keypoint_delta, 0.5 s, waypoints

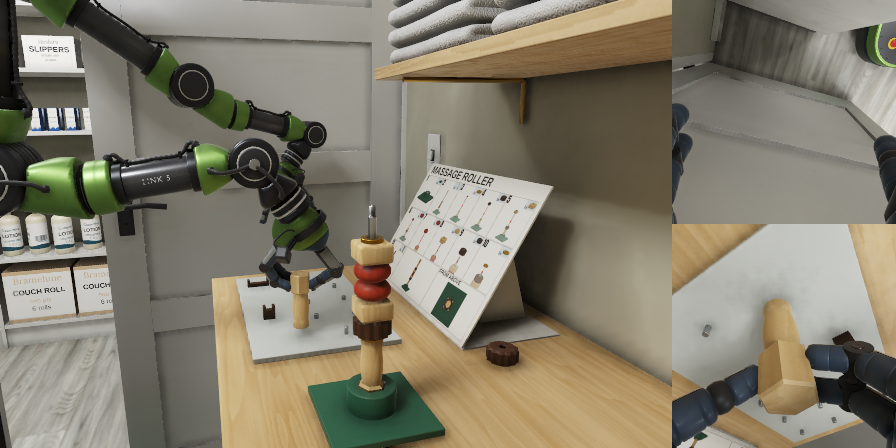R -62 284 773, -3 95 30, -98 -9 18, 22, tips 0 -20 129, 12 21 130, -12 19 130. L -136 271 1325, 0 100 0, -89 0 -46, 126, tips 0 75 145, 12 -74 147, -12 -74 147. Base. Camera 378, 0 22 98, 100 1 0

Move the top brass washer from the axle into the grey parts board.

R500507500487498503516501498t500504498i500493497m500498500 L500500500500500500500500500 B500500500
